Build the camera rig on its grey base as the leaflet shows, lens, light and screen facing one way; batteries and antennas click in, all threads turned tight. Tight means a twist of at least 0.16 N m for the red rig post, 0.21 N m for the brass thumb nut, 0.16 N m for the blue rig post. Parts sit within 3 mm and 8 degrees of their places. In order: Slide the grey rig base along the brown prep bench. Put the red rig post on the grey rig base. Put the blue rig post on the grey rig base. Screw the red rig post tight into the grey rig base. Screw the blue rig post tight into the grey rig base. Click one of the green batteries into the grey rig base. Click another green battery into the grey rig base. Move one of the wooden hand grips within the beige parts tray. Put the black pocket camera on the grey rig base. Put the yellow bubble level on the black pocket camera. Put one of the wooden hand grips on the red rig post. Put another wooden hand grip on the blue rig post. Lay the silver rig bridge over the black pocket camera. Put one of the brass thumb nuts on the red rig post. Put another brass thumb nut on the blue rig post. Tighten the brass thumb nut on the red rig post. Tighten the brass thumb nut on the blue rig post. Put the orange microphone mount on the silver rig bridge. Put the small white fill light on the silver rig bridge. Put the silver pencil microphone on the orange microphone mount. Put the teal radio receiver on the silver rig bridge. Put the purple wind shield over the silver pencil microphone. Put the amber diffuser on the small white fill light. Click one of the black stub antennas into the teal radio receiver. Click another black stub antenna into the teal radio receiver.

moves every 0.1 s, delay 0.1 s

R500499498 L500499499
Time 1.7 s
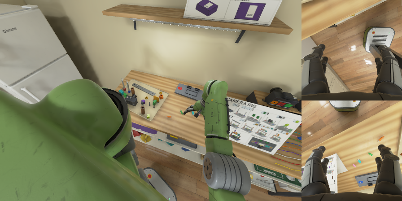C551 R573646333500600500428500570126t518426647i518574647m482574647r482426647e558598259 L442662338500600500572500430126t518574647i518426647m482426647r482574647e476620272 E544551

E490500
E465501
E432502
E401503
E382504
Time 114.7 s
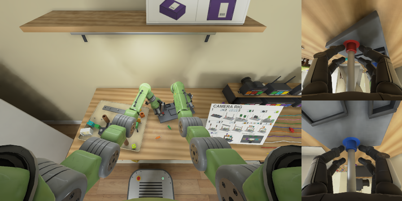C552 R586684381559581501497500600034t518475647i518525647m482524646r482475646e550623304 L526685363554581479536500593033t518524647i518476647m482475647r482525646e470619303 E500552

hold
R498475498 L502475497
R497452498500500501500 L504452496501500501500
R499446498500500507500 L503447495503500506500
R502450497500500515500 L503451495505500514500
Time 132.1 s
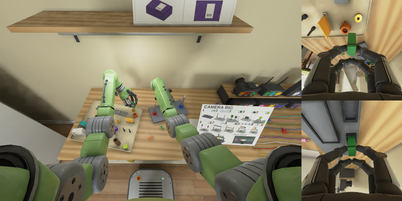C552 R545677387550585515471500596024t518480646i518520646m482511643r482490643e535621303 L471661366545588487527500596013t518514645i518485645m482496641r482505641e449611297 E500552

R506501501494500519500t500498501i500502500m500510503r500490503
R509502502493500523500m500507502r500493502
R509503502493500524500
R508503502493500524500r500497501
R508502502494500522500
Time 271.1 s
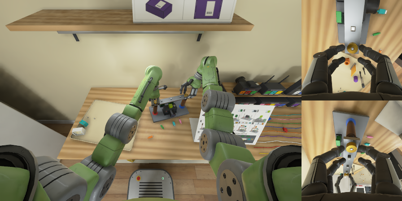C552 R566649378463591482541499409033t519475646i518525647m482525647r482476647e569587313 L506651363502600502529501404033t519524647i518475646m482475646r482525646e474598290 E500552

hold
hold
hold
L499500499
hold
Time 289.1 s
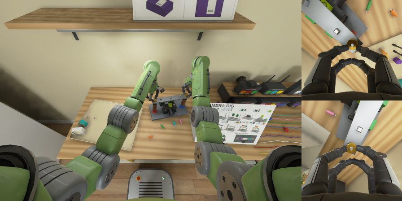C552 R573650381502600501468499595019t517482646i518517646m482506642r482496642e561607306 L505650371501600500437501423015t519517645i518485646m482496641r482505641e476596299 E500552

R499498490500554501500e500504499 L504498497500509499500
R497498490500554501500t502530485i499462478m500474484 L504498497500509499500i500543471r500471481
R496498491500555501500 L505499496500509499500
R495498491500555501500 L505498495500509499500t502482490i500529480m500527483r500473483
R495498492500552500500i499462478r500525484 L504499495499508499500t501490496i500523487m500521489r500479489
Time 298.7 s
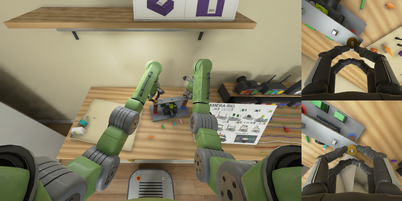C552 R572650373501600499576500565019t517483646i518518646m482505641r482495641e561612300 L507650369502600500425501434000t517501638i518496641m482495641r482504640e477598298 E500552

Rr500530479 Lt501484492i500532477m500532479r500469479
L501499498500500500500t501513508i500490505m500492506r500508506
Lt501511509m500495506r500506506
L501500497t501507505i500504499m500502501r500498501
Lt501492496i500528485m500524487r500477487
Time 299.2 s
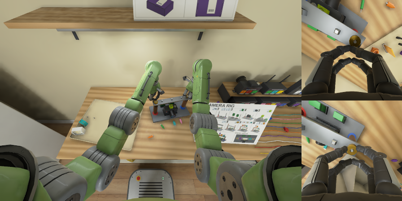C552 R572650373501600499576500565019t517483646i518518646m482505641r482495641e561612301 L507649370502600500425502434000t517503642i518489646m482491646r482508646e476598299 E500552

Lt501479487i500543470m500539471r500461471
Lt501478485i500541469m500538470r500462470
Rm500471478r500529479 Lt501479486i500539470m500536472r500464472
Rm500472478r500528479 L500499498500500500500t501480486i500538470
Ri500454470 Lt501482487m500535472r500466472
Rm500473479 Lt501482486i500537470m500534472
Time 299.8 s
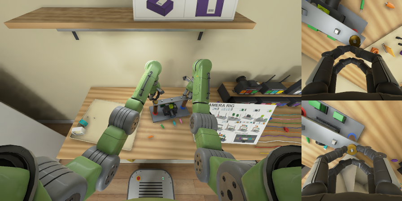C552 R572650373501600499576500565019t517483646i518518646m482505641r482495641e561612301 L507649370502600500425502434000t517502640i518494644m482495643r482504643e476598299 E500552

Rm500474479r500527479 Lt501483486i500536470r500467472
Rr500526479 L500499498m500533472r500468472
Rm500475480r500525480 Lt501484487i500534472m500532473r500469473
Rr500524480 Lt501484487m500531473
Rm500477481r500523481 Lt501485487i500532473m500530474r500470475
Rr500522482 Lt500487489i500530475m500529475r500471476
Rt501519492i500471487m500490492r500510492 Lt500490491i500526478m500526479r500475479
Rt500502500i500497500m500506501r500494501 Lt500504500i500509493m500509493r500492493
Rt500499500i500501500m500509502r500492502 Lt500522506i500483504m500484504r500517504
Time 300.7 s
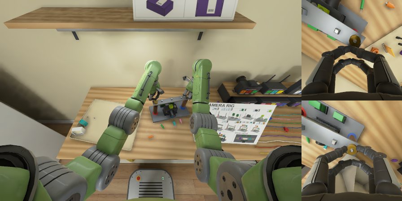C552 R572650373501600499576500565019t518483646i518518646m482505638r482494638e561612301 L507649370502600500425502434000t518502636i518496642m482495640r482504640e476598299 E500552

Rt500499500i500501500m500509502r500492502 Lt500529509i500472507m500473507r500528507
Rt500499499i500502499m500505501 Lm500474507
Rt500499499i500502500m500502501r500498501 Lt501513504i500484503m500484504r500516504
Rt500496500i500505500m500506504r500494504 Lt501502501i500496500m500496501r500504501
Rt501495500i500506500m500509505r500491505 Lt500498501i500501499m500501500r500499500
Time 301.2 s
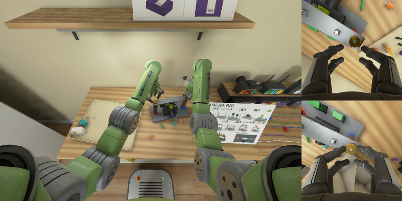C552 R572650374501600499577500564025t518479646i518520646m482514640r482486640e561612301 L507649370502600500425502434046t518531645i518470648m482469647r482531646e476598299 E500552

Ri500506500m500510505r500490505 Lt500496501i500502499m500503500r500497500
Ri500505500m500508503r500492503 Li500503499m500503500r500497500
Rm500505502r500495502 Lt500497500m500503500r500497500
Ri500499500 Lt500498500
Rt500499501m500501501r500499501 Li500502500m500502500r500498500
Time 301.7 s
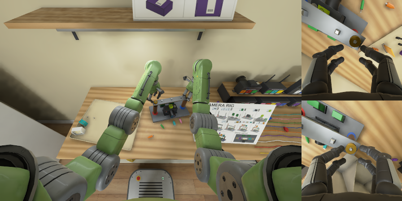C552 R573650374501600499577500564035t519475646i518526646m482526646r482474646e560612301 L506649370502600500425502434037t518526646i518474647m482474647r482527646e476598299 E500552

hold
Lt500499500
Rm500499500 Lm500501500r500499500
Rr500501500
Lt500499501i500501500m500501500r500499500
Lr500499500
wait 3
R501498501500479500500 L498499494500480500500
R503497503500461500500 L498500491500462500500
R502498502500472500500t500501500 L498500493500472500500
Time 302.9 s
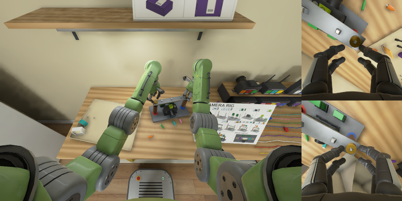C552 R573650374501600499561500579035t519474647i518525646m482525646r482475646e561610302 L506649369502600500440501420034t518525647i518475647m482475647r482525646e475597297 E500552

R500498500501490500500 L500499496500490499500
hold
Lt501498499
Lt501497499
R499499498
L500496498t500496499
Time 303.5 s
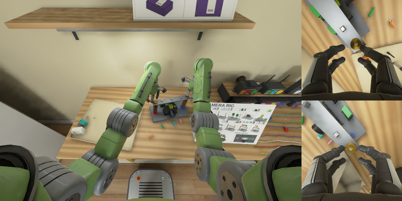C552 R574649375501600500547499588034t519475647i518525646m482525646r482475646e561610302 L506650368503600501454502411036t519527647i518475647m482475647r482525646e475597296 E500552

L500490498500500500500
L500489496t500495498
L501494493t500496499
L500502492t500501500
L499508495t500502501
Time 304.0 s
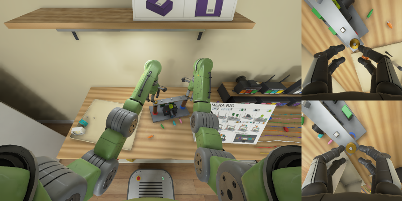C552 R574649375501600500547499588034t519475647i518525646m482525646r482475646e561610302 L506647366503600501454502411031t519522646i518475647m482475647r482525646e475596295 E500552

L499509497
hold
R499499499 L499501499
hold
hold
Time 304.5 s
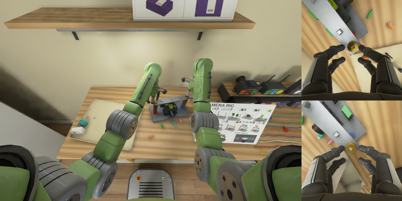C552 R574649375501600500547499588034t519475647i518525646m482525646r482475646e561610302 L506650366502600500454501411033t519524646i518475647m482475647r482525646e475597295 E500552

R498500498t500506499i500495500m500495500r500505500 Lt500495500i500507500m500506500r500495500
R498500497t500512499i500490500m500489500r500511500 L499500498t500489500i500512500m500511500r500489500
R498500497t500512500i500489500m500488500r500511500 L498501499t500488500i500513499m500512500r500489500
Rt500502500m500489500r500511500 L499501499t500501500i500506499m500507500r500489500
Rt500510495i500481492m500486493r500514493 Lt500503499i500501499m500506500r500495500
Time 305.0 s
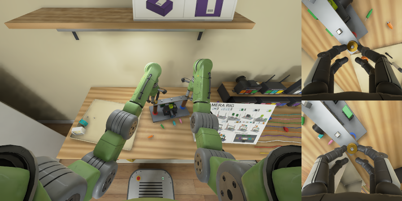C552 R573649375501600500547499588024t519482647i518521648m482513646r482487646e561611302 L506650366503600500454502411024t519521648i518481648m482486647r482513647e475597295 E500552

Rt500522488i500464480m500472483r500528483 Lt500495498i500506498m500502499r500499499
Rt500532481i500454469m500464473r500536473 L499501499t500480493i500522491m500519491r500484492
R499499498500502499500i500456471m500471479r500529479 L499501498500502500500t500467486i500537480m500533479r500468480
R499499497500511499500t500534481i500454470m500470479r500530479 L500501500500510500500t500461478i500547468m500540470r500461471
R498499496500520500500 L502500501500520500500t500463479i500547467m500534474r500465474
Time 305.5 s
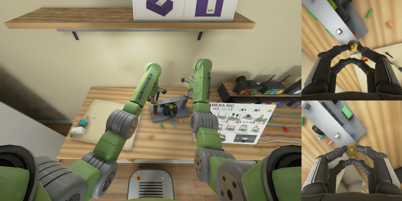C552 R573650374502600500553499585019t519484645i518519646m482505641r482495641e561611302 L506650366502600500448501415018t519518647i518483647m482496643r482505643e475597295 E500552

R499498495500524500500t500532482 L503500502500525500500r500466475
R499499495500524500500 L505500501501524500500
R500499496500515500500 L504500498501515500500t499466480i500546468
R501498497500506500500 L506499495500506499500t500473483i500539472
L504498495t501484491i500535475m500534475r500465475
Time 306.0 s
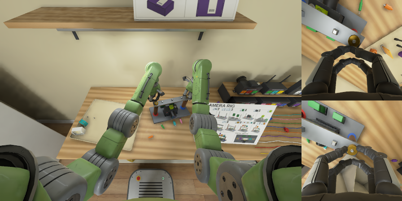C552 R572650373501600499576499565019t517484646i518518646m482505641r482495641e561613300 L507650367502600500424501435000t518500639i518495643m482496642r482505643e476598296 E500552

Li500534475r500466475
R501499498500500500500 L501499498500500500500t501511508i500493504m500494504r500505504
Lt501503503i500511495m500510496r500490496
L501500497t501492496i500526483m500525485r500475485
Lt501481487i500540469m500538471r500461471
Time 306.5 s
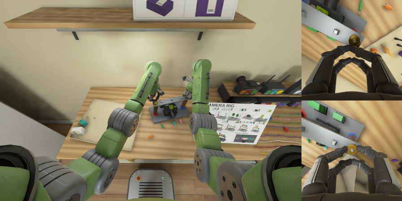C552 R572650373501600499576500565019t517484646i518519646m482505641r482495641e560613301 L506650368502600500424501435000t518501641i518493645m482495644r482506644e476598297 E500552

Lt501481488m500536472r500463472
Li500540469m500537472
Rm500471479r500529479 Lt501484489i500537471m500536472
R500499498500500500500m500472479r500528479 L500499498r500465473
Lt501486489i500537470m500535472
Rm500473479r500527479 Li500537470m500534472r500466472
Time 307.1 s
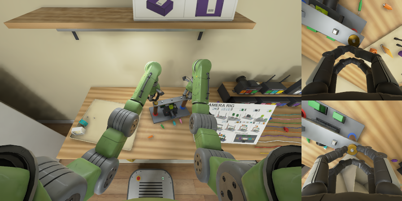C552 R572650373501600499575500566019t517484646i518519646m482505641r482495641e560613301 L506650368502600500424501435000t518499639i518495645m482496643r482505644e476598297 E500552

Lt500487489i500536470m500533472
Rt501531483i500456472m500476481r500524481 Lt500487489i500534472m500532473r500467473
Rt501516494i500476490m500490493r500510493 Lt500492492i500528478m500527478r500473478
Rt500499500i500499500m500505501r500495501 L500499498t500508501i500507494m500506494r500494494
Ri500501500m500507501r500493501 Lt500525506i500482503m500481503r500518503
Rt500499499i500501500m500507501r500493501 Lt500530508i500474505m500473505r500526505
Rt500499500i500501500
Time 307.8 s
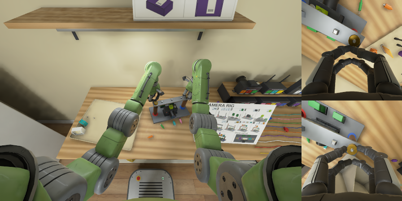C552 R572650373501600499576500565024t517481646i518521646m482510641r482490641e560613301 L506650368502600500424501435019t518519642i518484646m482483644r482516644e476598297 E500552

Rt500498500i500502500m500503501r500497501 Lt500512503i500486502m500487502r500514502
Rt501494500i500505500m500509503r500491503 Lt500501501i500497499r500503500
Rt501494500i500506500m500511504r500489504 Lt500498501i500501499m500501500r500499500
Ri500507500m500511504r500489504 Lt500497501i500502499m500502500r500498500
Rt500499501i500506501m500507503r500493503 Lt500497500m500503500r500498500
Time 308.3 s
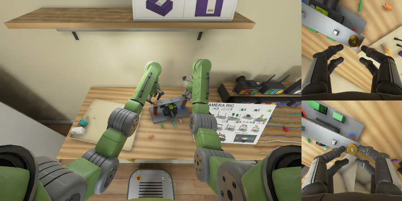C552 R572650373501600499576500565033t518476646i518524646m482520644r482480644e560613301 L506650368502600499424501435041t518529645i518472648m482471646r482529646e476598297 E500552

Rt500499501i500502501m500505502r500495502 Lt500498500i500502499r500498500
Rt500507498i500489497m500492498r500508498 Lt500498500r500498500
Rt500514495i500476492m500480493r500520493 Lm500501500
Rt500516495i500474491m500477492r500523492 Li500501500m500501500
Rt500494502i500505502m500507503r500492503 Lt500499501i500501500r500499500
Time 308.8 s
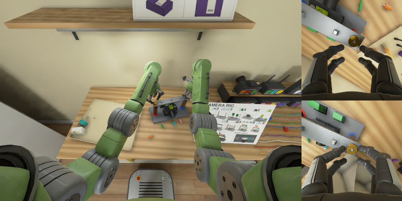C552 R572650373501600499576500565021t518482644i518519644m482509641r482491641e560613301 L506650368502600499424501435036t518526646i518474647m482474646r482526646e475598297 E500552

Rt500492503i500507503r500485506
Rt500492503i500508503 Li500501500m500501501r500499501
Lm500501500r500499500
Lr500499500
Rt501498500m500501500 Lm500501500
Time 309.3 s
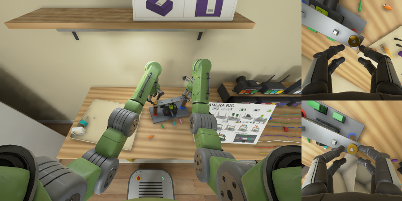C552 R572650373501600499576500565036t519474647i518525647m482525647r482476647e560613301 L506650368502600500424501435034t518525647i518475647m482475647r482525646e476598297 E500552

Rr500499500
hold
Rt500500499
hold
Rt500502500
Ri500501500 L500499498
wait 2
L499499498500497500500
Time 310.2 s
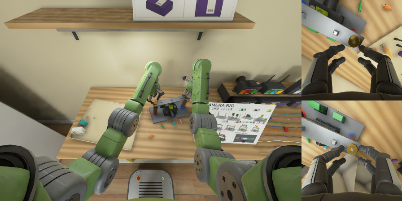C552 R572650373501600499576500565035t519475647i518526647m482525647r482475647e560613301 L506650368502600500425501434034t518525647i518475647m482475647r482525646e476598297 E500552

Rt499501500 L499499495500479500500
L499499492500463500500
Rt499501499i500501500 L499499493500473499500
Ri500499500 L500499496500491499500t501499500
Ri500499500 Lt501498500
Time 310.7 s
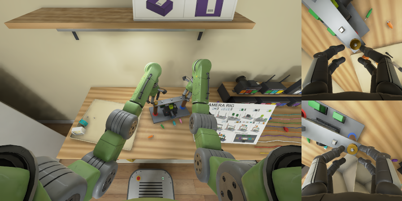C552 R572650373501600499576500565034t518476646i518526647m482525647r482475647e560613301 L506649366503600500454502411035t518526647i518475647m482475647r482525646e475597295 E500552

hold
L500499499500500500500
Rt501499501i500499500 Lt500497499
L500496499
L500491499
L500490497t500496499
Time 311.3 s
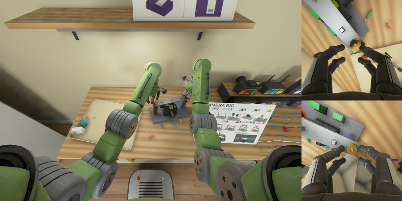C552 R572650373501600499576500565034t519475647i518525647m482525647r482475647e560613301 L507648366502600500454501411035t518525647i518475647m482475647r482525646e475596295 E500552

Ri500499500 L500494493
L500502492t500501500
L499508495
Rt499500500 L498509498
L499504499
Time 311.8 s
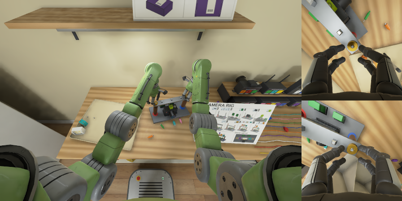C552 R572650373501600499576500565033t518475647i518524647m482525647r482475647e560613301 L507649364502600500454501411034t518524646i518475647m482475647r482525646e475597293 E500552

hold
hold
hold
L499501499t500495500i500506500m500506500r500495500
Lt500490500i500512500m500511500r500489500
Rt500500499 Lt500489500i500513500m500512500r500488500
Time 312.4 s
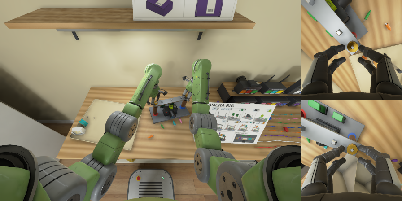C552 R572650373501600499576500565033t518476647i518524646m482525647r482475647e560613301 L507650364502600500454501411024t518521647i518481647m482482647r482519647e475597293 E500552

L499500499t500499500i500505500m500505500r500495500
Lt500488494i500518491m500515492r500486493
Lt500475487i500535479m500529481r500471482
Rt500500501 Lt500466481i500544469m500538472r500462473
L500500499500501500500i500543471m500529480r500471479
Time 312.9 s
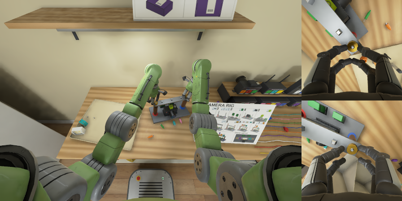C552 R572650373501600499576500565032t518475646i518524646m482525647r482475647e560613301 L506650364502600500454501411019t519519646i518484646m482496640r482505641e475597293 E500552

Ri500501501 L501499500500510500500t500466481i500544470m500530480r500470479
L503499501500521500500t500467482i500544471r500470480
Rt501499500 L504499501500525499500m500529480
L505499500500524499500
L504499498501516500500
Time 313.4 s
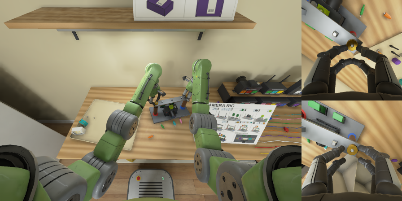C552 R572650373501600499576499565032t519475647i518524647m482525647r482475647e561613301 L507650365502600499428501431017t519516645i518484646m482496641r482506641e476598294 E500552

L504499496
Ri500503501 L504498495500502500500t500481489i500531478m500531479r500467478
L503499495m500532478r500467477
L500499498500500500500t501511507i500490505m500492506r500507505
Ri500503501 Lt501509507m500493505r500505505
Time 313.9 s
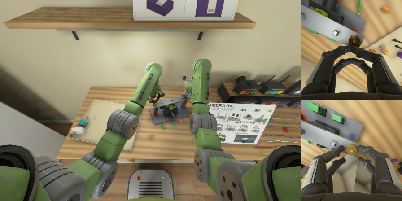C552 R572650373501600499576499565033t519475647i518524647m482525647r482475647e560613301 L507649366502600500424502435000t518504642i518494644m482494644r482507644e476598295 E500552

Ri500503500 Lt501507504i500502500m500501501r500499501
Ri500503500 L501502497t501490496i500525487m500522488r500477488
Lt501479487i500540473m500538473r500462473
Ri500503501 Lt501476484i500539469m500538470r500462470
Rt499500500 Li500537470m500537471
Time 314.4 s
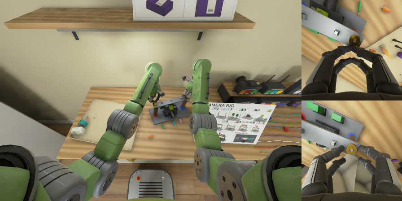C552 R572650373501600499576500565034t519475647i518525646m482525647r482475647e560613301 L507649366502600500424501435000t518504642i518497643m482496643r482505644e476597295 E500552

L500499499t501479485i500536471m500536471r500464471
Lt501482487i500533474m500533474r500466473
Lt500485490i500529478m500529478r500470478
Lt500485489i500528478r500471477
L499499499m500529476r500470476
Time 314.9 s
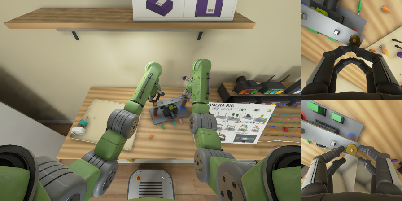C552 R572650373501600499576500565034t518475647i518526647m482525647r482475647e560613301 L507649366502600500424501435000t518505641i518496643m482496642r482505643e476597295 E500552

Lt501484488i500529477
Lt501484487i500529475m500529475r500470475
Rt501500500i500499500
Lt500484487i500528475m500528476r500472475
Lt500494494i500517487m500516487r500483487
Lt500512502i500492501m500492501r500507500
Lt500525506i500474507m500474507r500525506
Lt500525506i500471507m500473507r500527507
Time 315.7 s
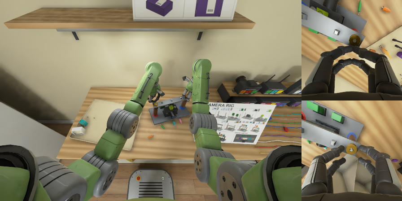C552 R572650373501600499576500565034t519475646i518526647m482525647r482475647e560613301 L507649366502600500424501435009t518516641i518490643m482489641r482511641e475597296 E500552

Lt500515504i500479505m500479505r500520505
Lt500503502i500492501m500493501r500507502
Lt500498501i500499500r500500501
Rt499500501 Lt500497501i500502500m500502500r500498500
Lm500503501r500497500
Lt500498501i500503500r500497500
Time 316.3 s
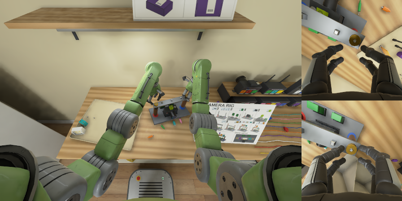C552 R572650373501600499576500565034t518475647i518526647m482525647r482475647e560612301 L507649366502600500424501435041t518528646i518471647m482471646r482529647e475597296 E500552

Lm500502500
Lt500498501m500502500r500498500
L501501495500491499500i500501500
Rt500500499 L503503487499472499500t500499500i500501499
L503504485499466499500m500501500r500499500
L501502491499481499500t500499500
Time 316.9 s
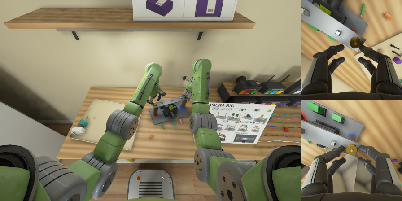C552 R572650373501600499576500565034t518476647i518526647m482525647r482475647e560612301 L508650363503600500444501417036t518526647i518474647m482474647r482526647e475597292 E500552

L500502497499495500500t500498500i500501500m500501500r500498500
L500501500500499500500r500499500
Lt501498500
hold
L500499499
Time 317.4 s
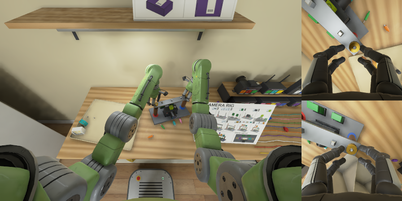C552 R572650373501600499576500565034t518476646i518526647m482525647r482475647e560613302 L508650362503600499453501412035t518526647i518475647m482475647r482525647e475596292 E500552

R500499499t501500501 L500494499t501497500
L501491497
L501493492
L501500490t500497499
L500507494t499500500
